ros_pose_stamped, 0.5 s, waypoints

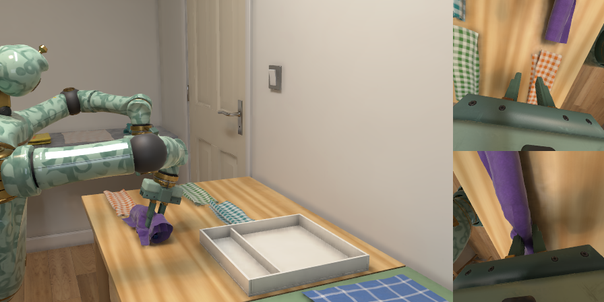R 504 -36 30, -31 0 -95, 95 0 -31, 15. L 541 205 123, -1 -10 -99, -100 -1 1, 30. Base. Camera 189 -1307 521, 39 90 -21, 92 -40 -1
right_pose: {position: {x: 0.5038, y: -0.0356, z: 0.0304}, orientation: {x: -0.699, y: -0.697, z: 0.113, w: 0.112}}
right_gripper: {position: 0.0152}
left_pose: {position: {x: 0.5410, y: 0.2046, z: 0.1233}, orientation: {x: 0.709, y: -0.704, z: 0.033, w: 0.039}}
left_gripper: {position: 0.0301}
base: {forward: 0.0000, left: 0.0000, turn_left: 0.000}

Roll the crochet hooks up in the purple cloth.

right_pose: {position: {x: 0.5073, y: -0.0349, z: 0.0279}, orientation: {x: -0.707, y: -0.706, z: 0.031, w: 0.034}}
right_gripper: {position: 0.0115}
left_pose: {position: {x: 0.5409, y: 0.2045, z: 0.1235}, orientation: {x: 0.709, y: -0.704, z: 0.033, w: 0.039}}
